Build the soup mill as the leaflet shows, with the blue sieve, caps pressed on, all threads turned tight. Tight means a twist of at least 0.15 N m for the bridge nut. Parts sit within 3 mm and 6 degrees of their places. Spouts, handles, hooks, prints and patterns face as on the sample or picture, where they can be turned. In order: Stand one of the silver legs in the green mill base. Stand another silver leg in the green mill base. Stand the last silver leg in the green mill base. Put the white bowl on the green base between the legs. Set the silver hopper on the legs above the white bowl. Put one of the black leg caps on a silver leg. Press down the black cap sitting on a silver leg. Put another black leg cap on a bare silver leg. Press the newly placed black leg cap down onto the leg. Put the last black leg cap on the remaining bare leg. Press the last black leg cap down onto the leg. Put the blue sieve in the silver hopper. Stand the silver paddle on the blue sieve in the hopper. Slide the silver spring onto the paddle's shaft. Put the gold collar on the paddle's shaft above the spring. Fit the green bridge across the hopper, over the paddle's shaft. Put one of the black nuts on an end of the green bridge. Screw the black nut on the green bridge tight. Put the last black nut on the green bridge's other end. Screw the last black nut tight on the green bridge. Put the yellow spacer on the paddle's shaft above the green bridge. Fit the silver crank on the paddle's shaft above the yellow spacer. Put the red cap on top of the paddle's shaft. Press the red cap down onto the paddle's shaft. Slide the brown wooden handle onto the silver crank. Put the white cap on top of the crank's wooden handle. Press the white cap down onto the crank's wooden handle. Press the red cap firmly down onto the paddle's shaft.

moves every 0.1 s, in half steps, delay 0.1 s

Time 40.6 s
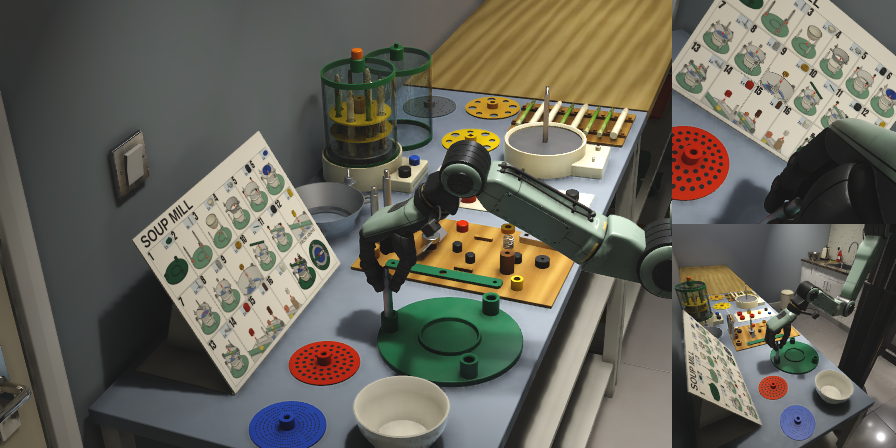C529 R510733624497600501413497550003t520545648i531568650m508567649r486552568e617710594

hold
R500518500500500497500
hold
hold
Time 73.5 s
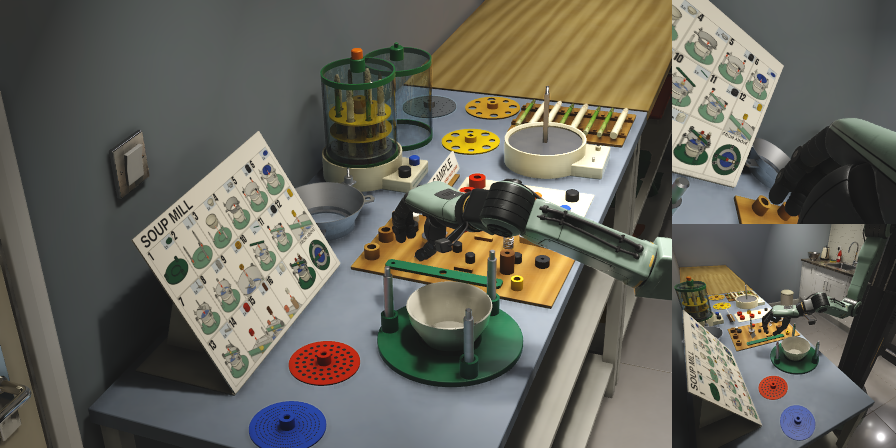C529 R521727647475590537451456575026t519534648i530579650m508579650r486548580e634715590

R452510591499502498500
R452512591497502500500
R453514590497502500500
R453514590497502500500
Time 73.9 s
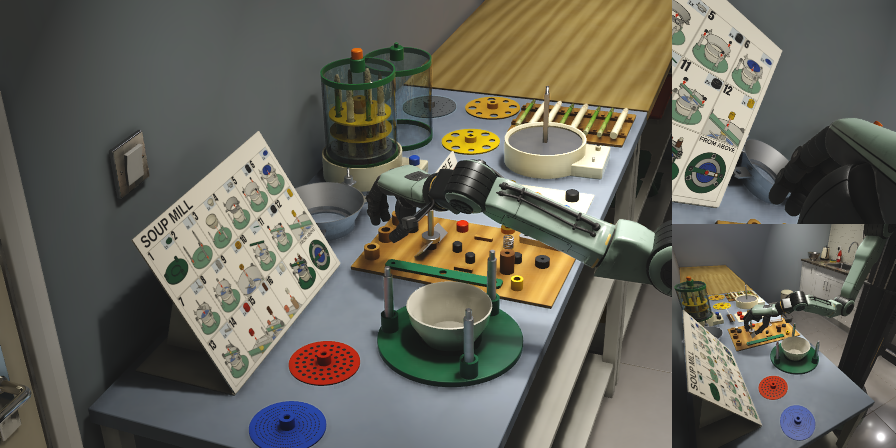C529 R510729667478591536451458577026t519534648i530579650m508579650r486548580e620711598

R453516590499502498500
R452518588499502498500
R453522585496502498500
R457524580
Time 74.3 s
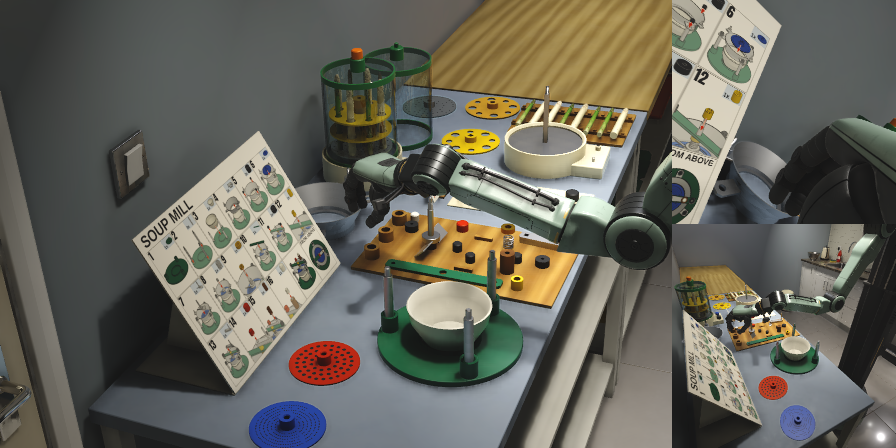C529 R500733687480592534452460578026t519534648i530579650m508579650r486548580e607704609

R465528564497500500500
R477532546
R487522524
hold
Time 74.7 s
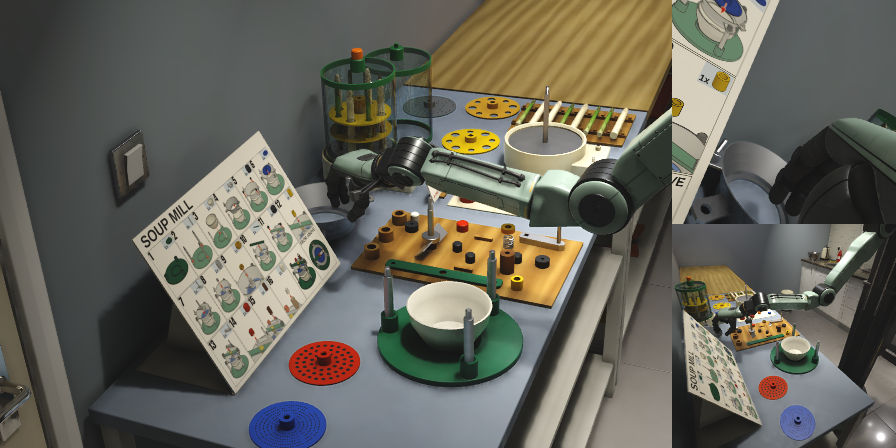C529 R493739702481593532452463579026t519534648i530579650m508579650r486548580e596694619

hold
hold
hold
R500502500
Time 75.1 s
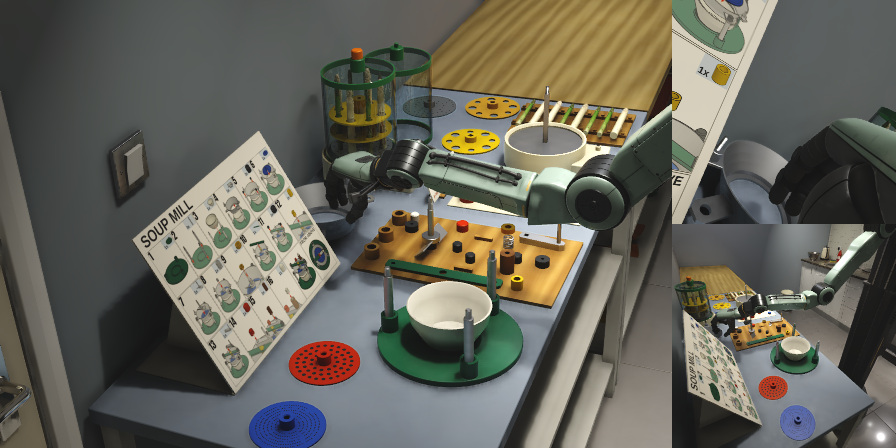C529 R492740703481593532452463579026t519534648i530579650m508579650r486548580e596694619

R500502500
hold
hold
R497510502500502500500m500499500
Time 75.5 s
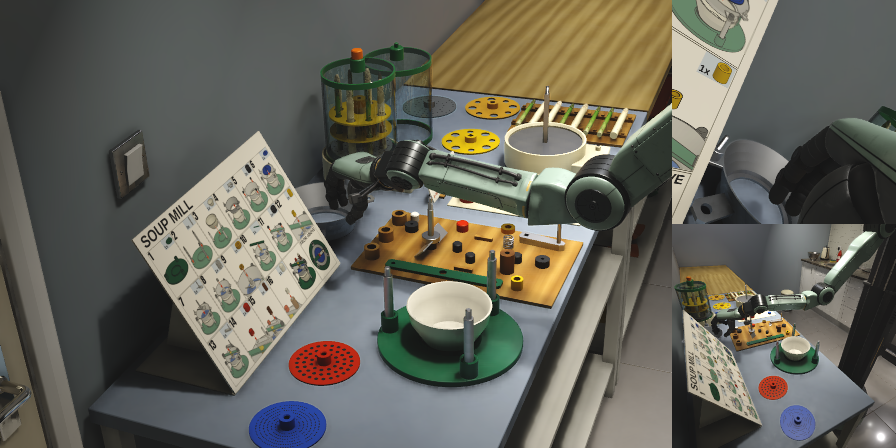C529 R492740703481593532452463579026t519534648i530579650m508579650r486548580e596694619

R495522506t500504500i500496500m500495500
R494530509
R494532509t500504500i500496500m500495500
R496528508t500504500i500496500m500495500
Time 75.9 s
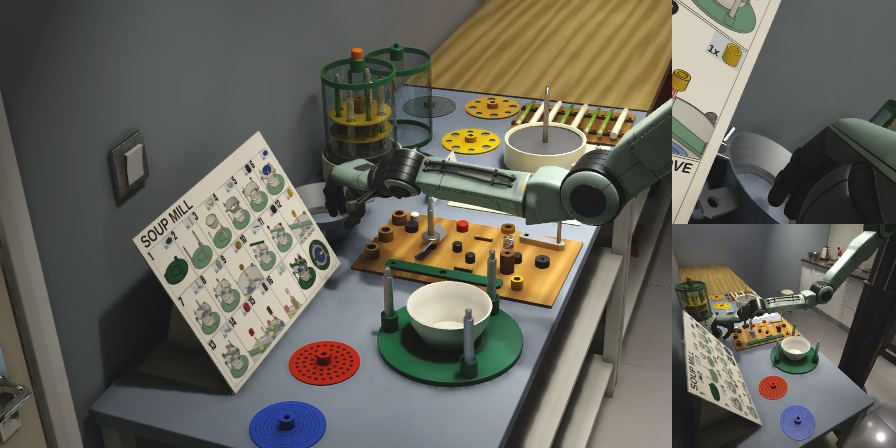C529 R491745704481593532453463580019t520537648i530575650m508575650r486548580e594692621

R497524507i500496500m500495500
R498516504t500503500i500496500m500495500
R498510504t500504500i500496500m500495500
Ri500496500m500495500
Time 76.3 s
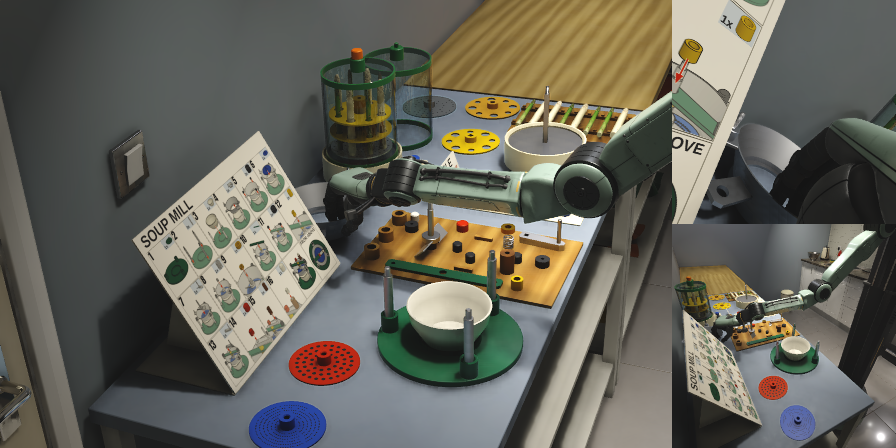C529 R490750706481593532453463580010t520540648i530571650m508569650r486548580e592689622

R500502500t500504500i500495500m500499500
Rt500504500i500495500m500501500
Rt500504500i500499500
Rt500504500i500501500
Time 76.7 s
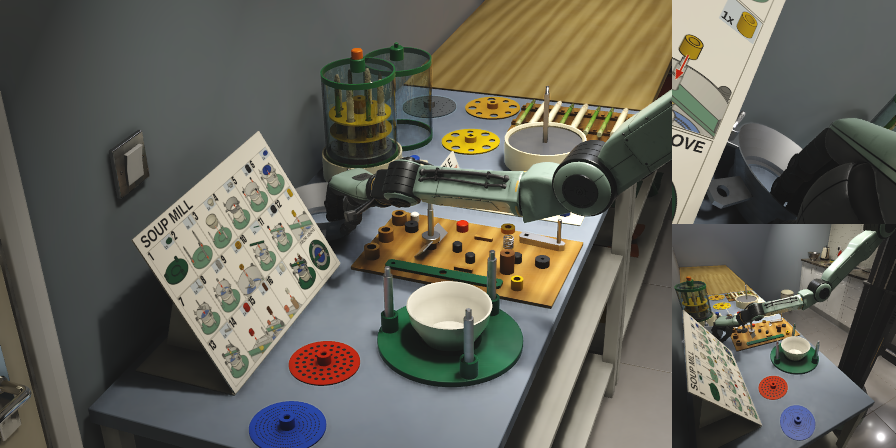C529 R490750706481593532453463580003t520545649i531567650m508568650r486548580e591689623

Rt500504500
Rt500501500i500498500m500499500
Rt501514494i498490496m499491496r500500498
Rt503530486i497482493m499484492r500500496
Rt506540477i495477489m498480488
Rm498482489r500500496
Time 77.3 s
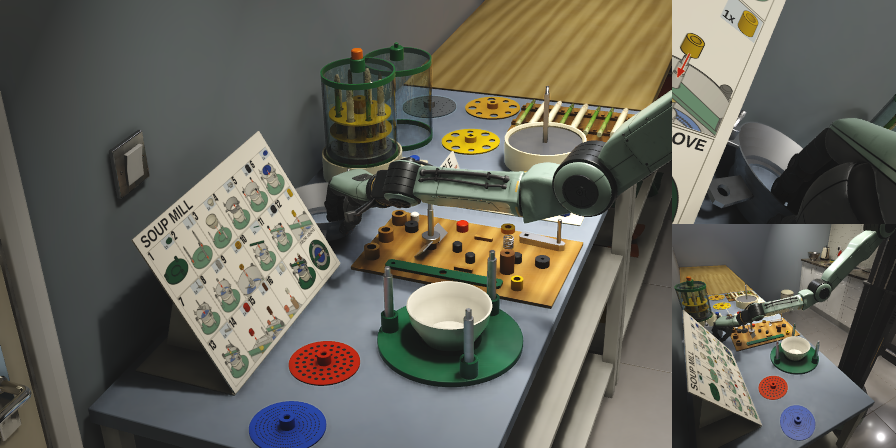C529 R490751706481593532453463580000t520549648i531566650m508566649r486549578e591689623

Rt505540478m497482490r500500497
R500498500i490481491r500500497
R500496500r500501497
hold
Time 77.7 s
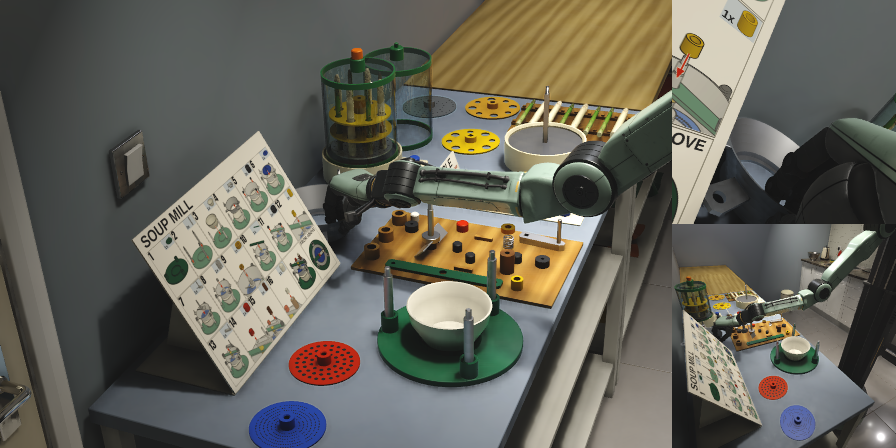C529 R490750706481593532453463580000t520548648i535563649m509566649r486549573e591689623

Rt507541478m499480489r500501497
hold
Rr500501497
R500494500
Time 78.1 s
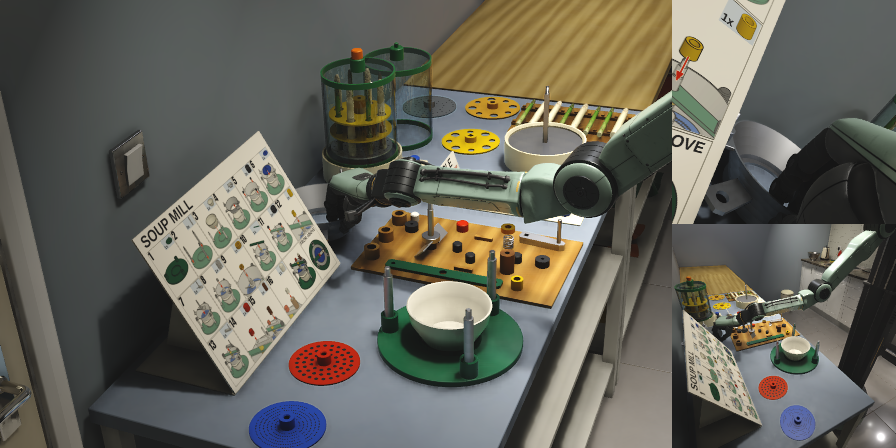C529 R490750706481593532452462580000t519549648i532564649m508566649r486550570e592689623

R500482500
R508468501502500499500t508541478r500501499
R522454504504498502500
R534446500506496505500
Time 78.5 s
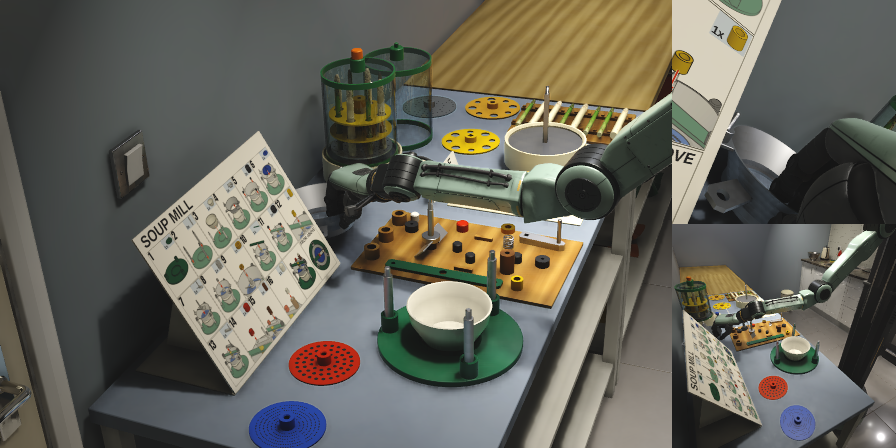C529 R491746706481593533452462579000t519549648i532564649m508566650r486551568e593691622

R546446492509494506500t507539478i494479490
R551450486509494506500
R553452474509494506500t507538479i494477489m499479487
R556452462510492507500
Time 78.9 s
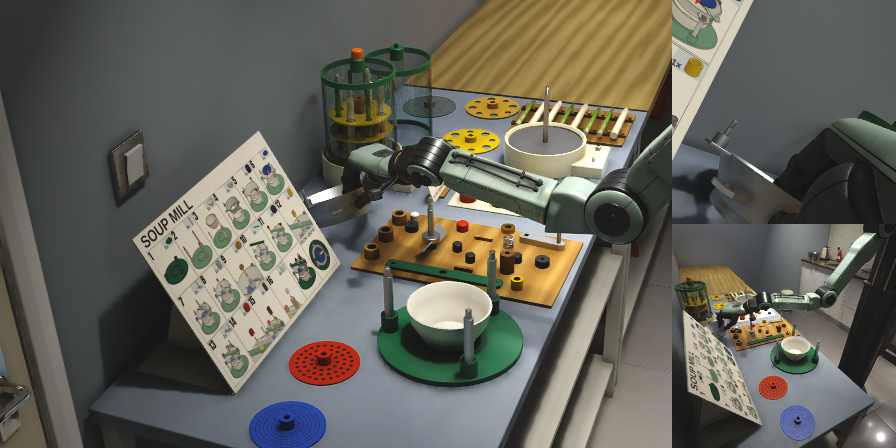C529 R500735705476590537451456575000t519551647i531566650m508567650r486551567e605701617

R553462460510494507500
R531478478
hold
hold
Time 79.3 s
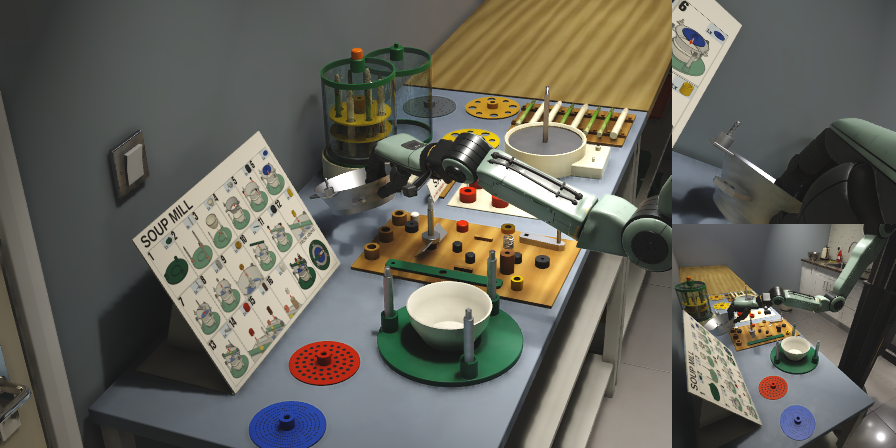C529 R511727697471587541450450570000t518551647i530566650m505567650r486551567e617708609

hold
hold
hold
hold
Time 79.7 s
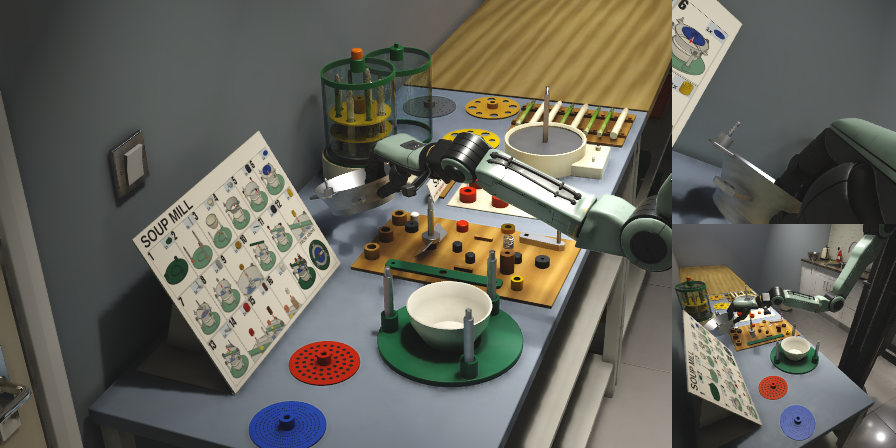C529 R510728698471587540450450571000t518551647i530566650m505567650r486551567e617708610

R502496499
hold
hold
R505484487502498503500t508537480i495475488m501478487
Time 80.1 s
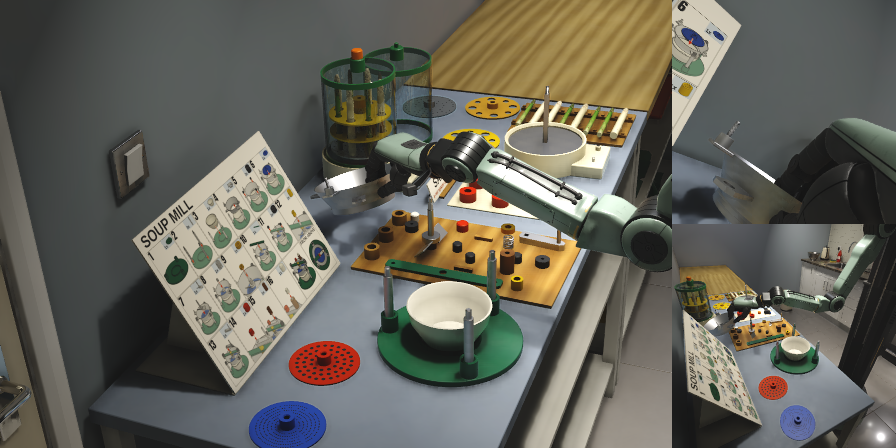C529 R510727698471587540450450571000t518551647i530566650m505567650r486551567e617708609

R512472469505496504500
R522464448506496505500
R529462430507496507500
R535460418507496507500
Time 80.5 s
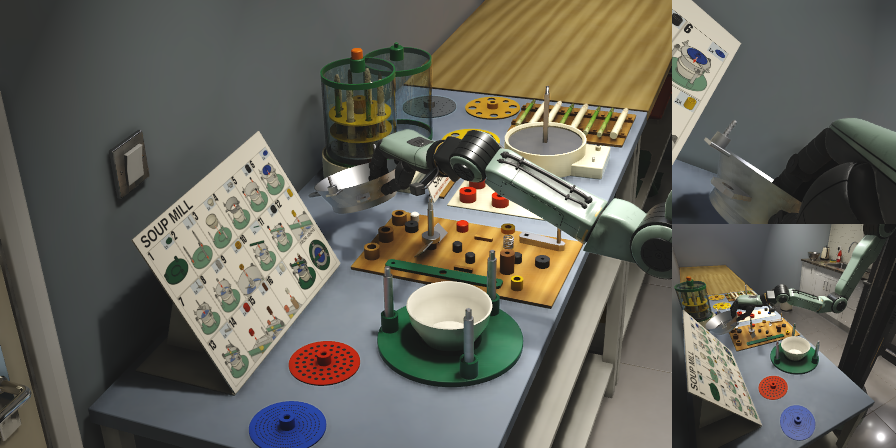C529 R513722691468585542449448568000t520551647i532566650m508567650r486551567e621710606

R537462414506496508500
R536464413507496507500
R538466412507496507500
R538468412507494507500
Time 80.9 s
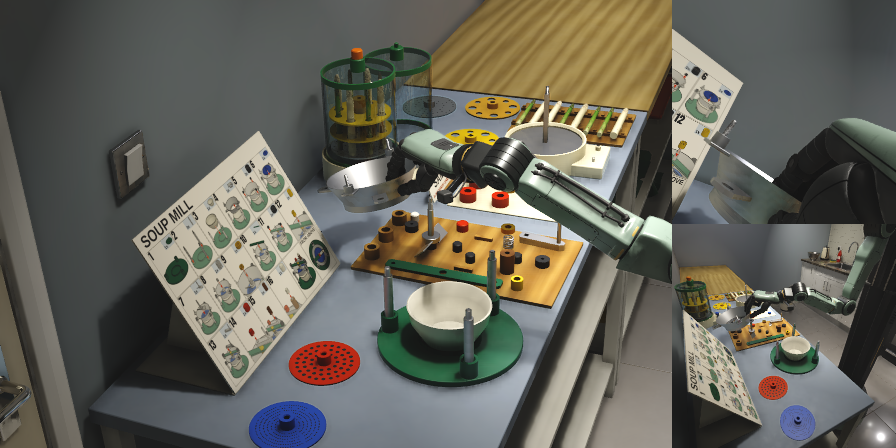C529 R520714673463581545450441564000t520551647i532566650m508567650r486551567e633715595

R538468412507494507500
R537468410506496508500
R537470410506496508500
R537472410507494507500
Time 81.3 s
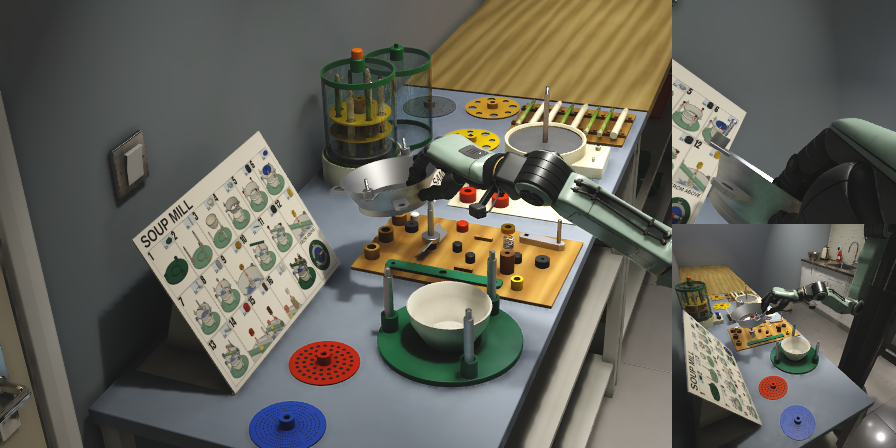C529 R528706653457577548451436559000t520551647i532566650m508567650r486551567e647717588

R538472409507494507500
R538474409507494507500t508536480i493475487
R538476409506494505500
R538476412505496507500
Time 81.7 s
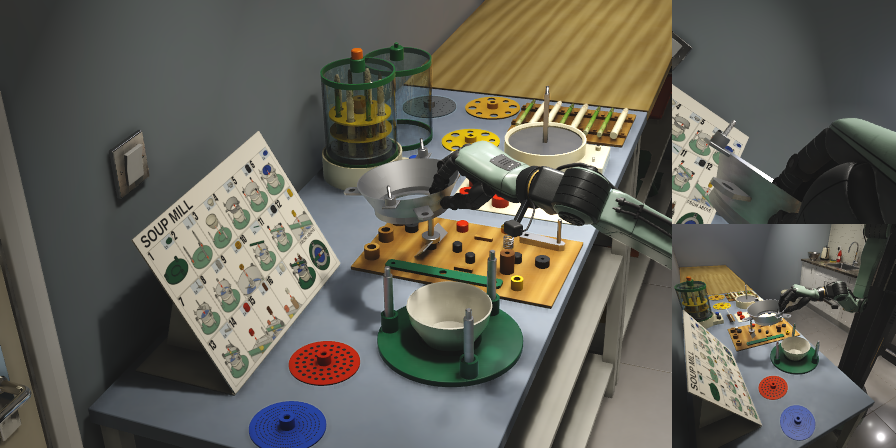C529 R536700633451572550452430553000t520551647i532566650m508567650r486551567e660717586

R536478413506496508500
R534484417507494507500
R532486421506494505500
R527494431503496505500
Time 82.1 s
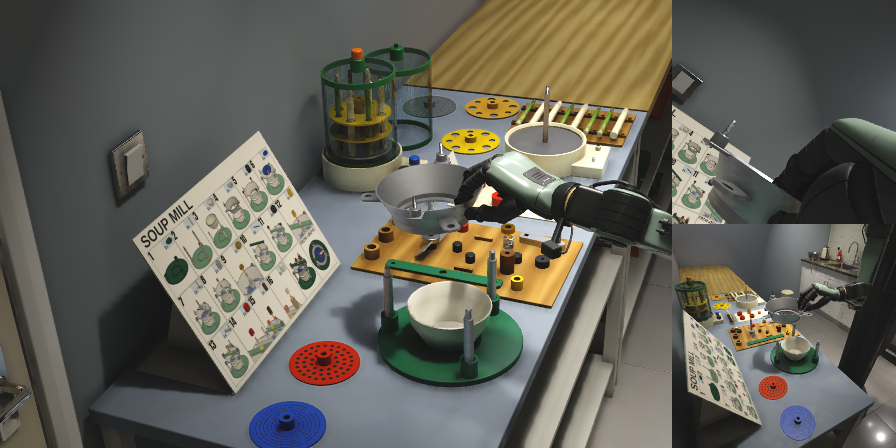C529 R544695614446567551454426548000t520551647i532565650m508567650r486551567e668715590

R520504446503498505500
R514506468504498502500
hold
R500500497
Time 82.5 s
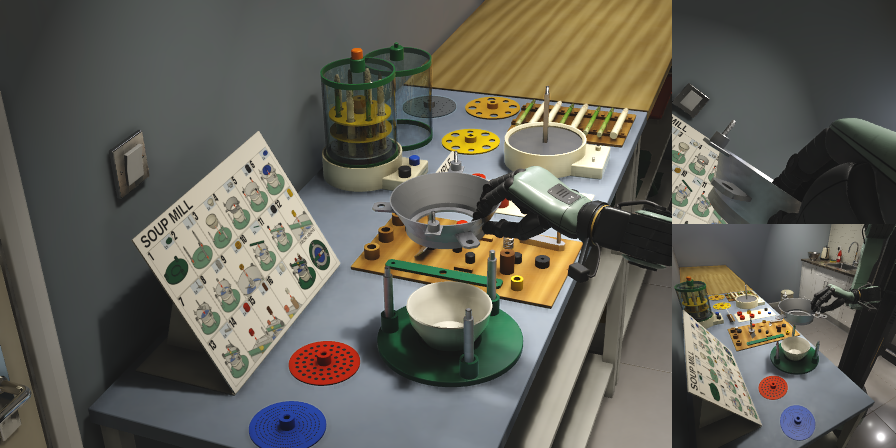C529 R549695602443564552455423545000t520551647i532565650m508567650r486551567e670715595

hold
hold
hold
R500500500
R500502500
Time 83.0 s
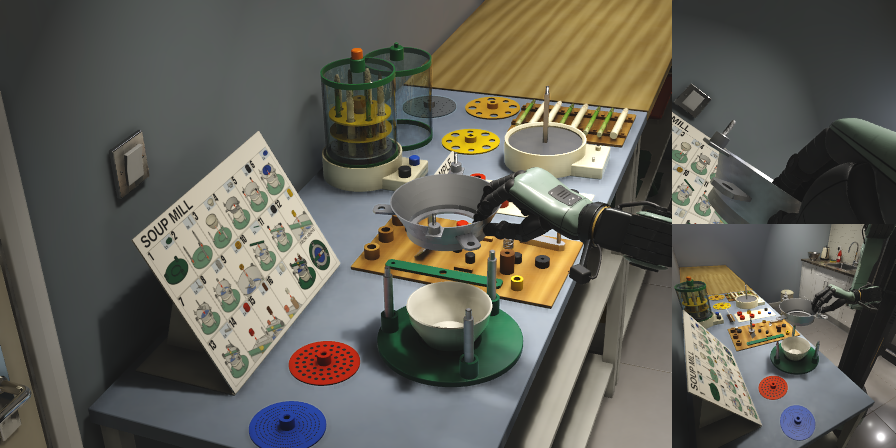C529 R549695601443564552455423545000t520551647i532565650m508567650r486551567e670715595

hold
hold
R500498500
R500504500
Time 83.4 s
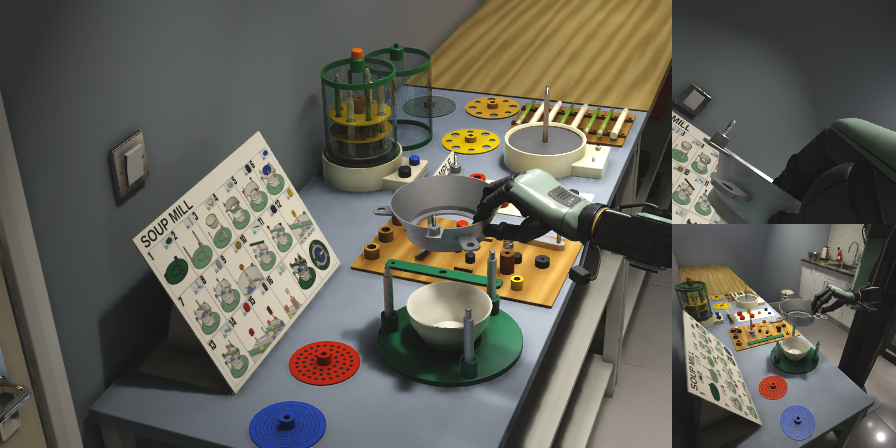C529 R548696602443564552455423545000t520551647i532565650m508567650r486551567e670715595

R500516500e500518500
R500530500t509536481i493474487m498478486e500536500
R500542500e501542502
R502548499e504540502
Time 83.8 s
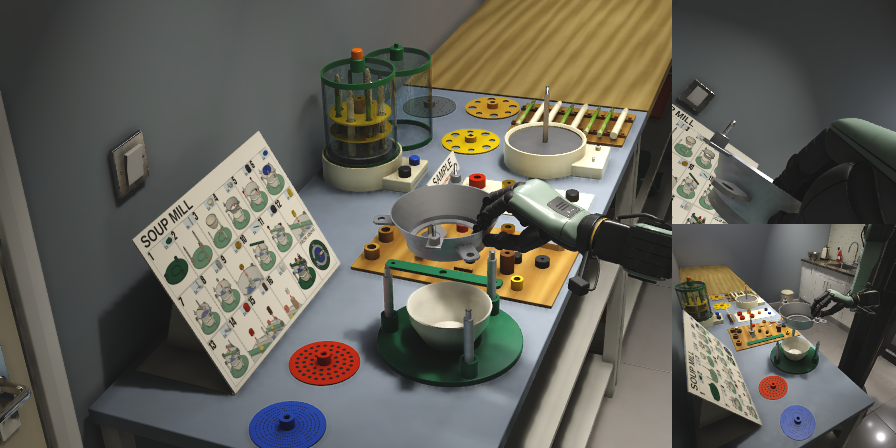C529 R548701602443564552455423545000t520551647i531566650m508567650r486551567e670719595

R502546499e504540502
R500538500e500540500
R500536500e500540500
R502538499e500540500
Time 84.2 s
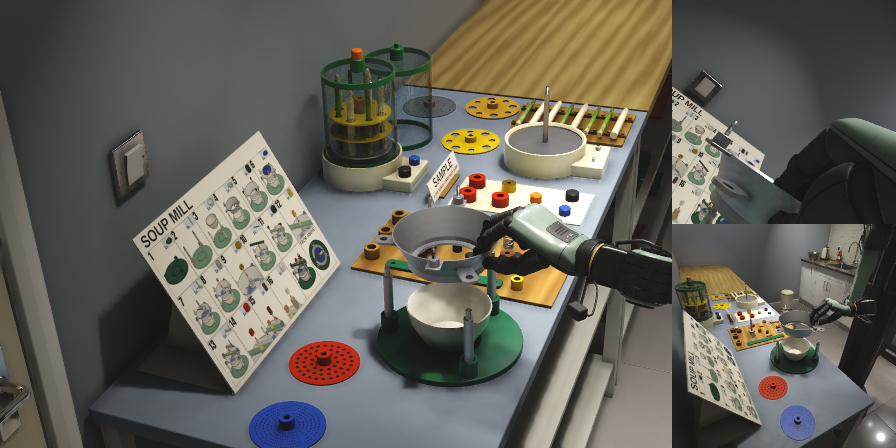C529 R548711602443564552455423545000t520551647i531566650m507567650r486551567e671728595

R502538499e500540500
R500534500e499540498
R500526500e496540498
R500512500e496526498
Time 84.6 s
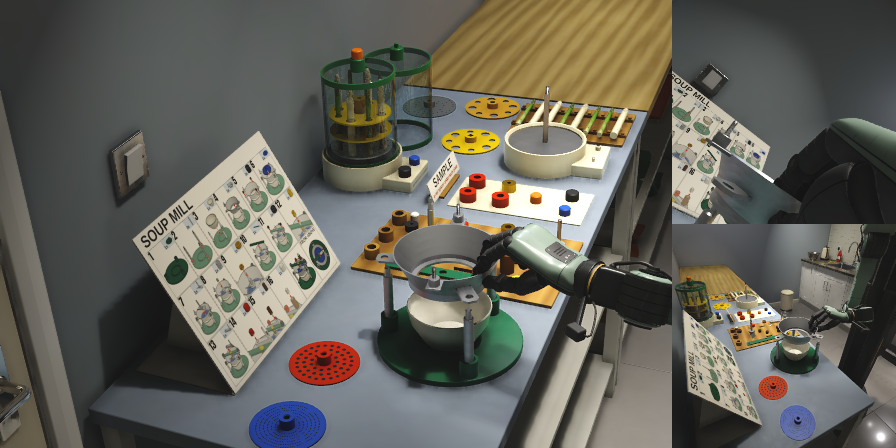C529 R548720602443564552455423545000t520551647i531566650m507567650r486551567e670737595

hold
hold
hold
hold
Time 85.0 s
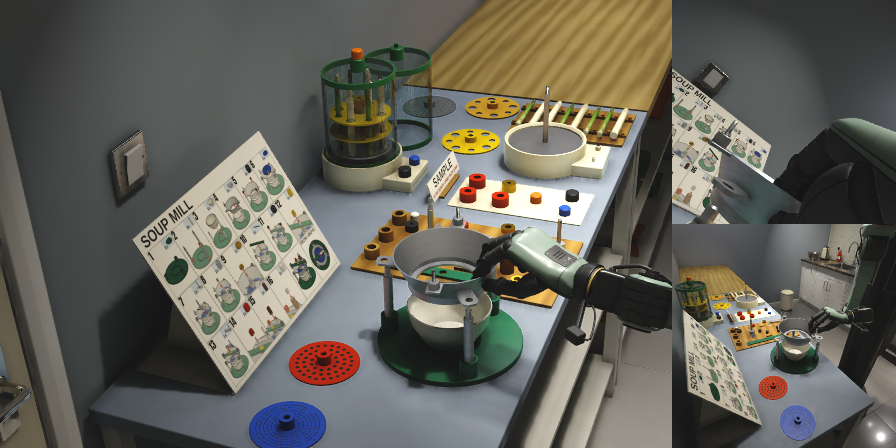C529 R548721602443564552455423545000t520551647i531566650m507567650r486551567e670740595

R502504499500504503500
R503510498501506504500
R502512496500506503500
R502512499
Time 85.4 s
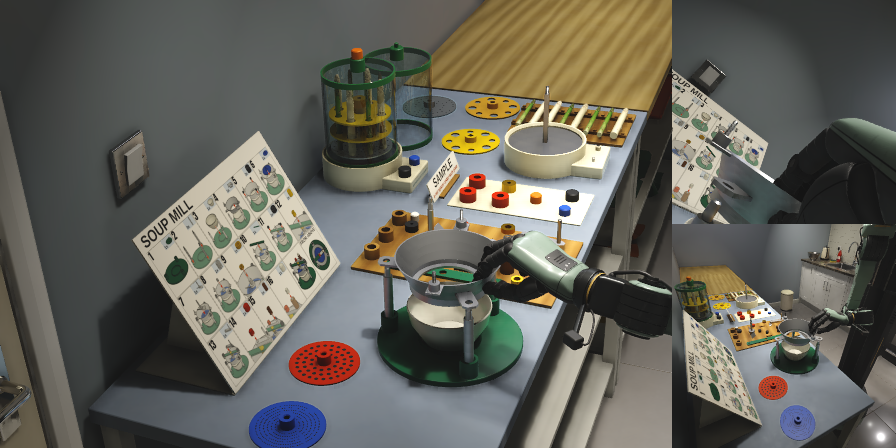C529 R549722601444563553457423547000t520551647i531566650m507567650r486551567e669740595

R500506500501502502500
Rm498477485
hold
hold
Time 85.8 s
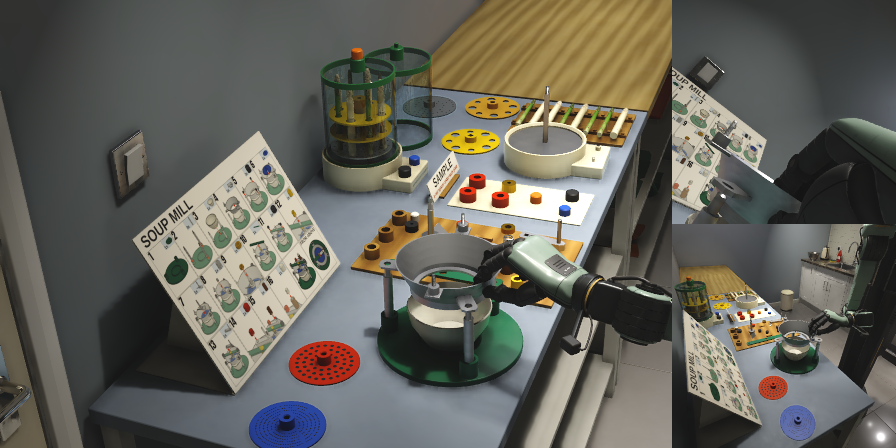C529 R549724601444563554458423548000t520551647i531566650m509567650r486551567e669740595

R502502499t509535482m497478486
R503506500
R501508502
R500510500
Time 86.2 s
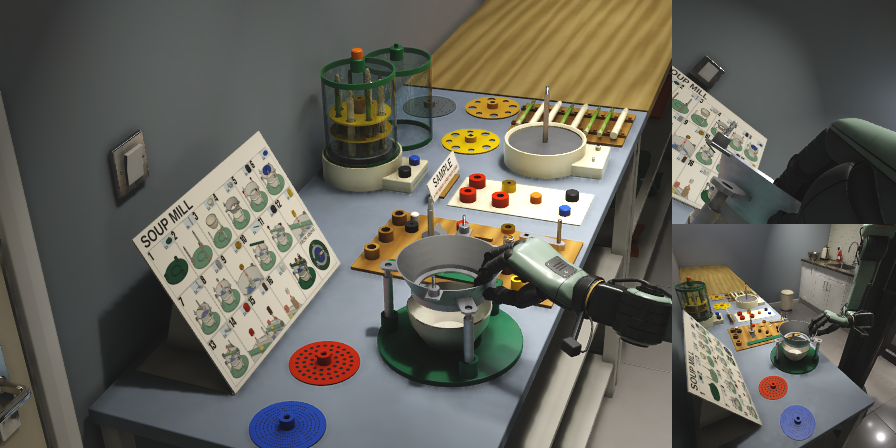C529 R549725601444563554458423548000t520550647i531566650m508567650r486551567e669740595

R500512500
R500512500
R500510500
R502510499
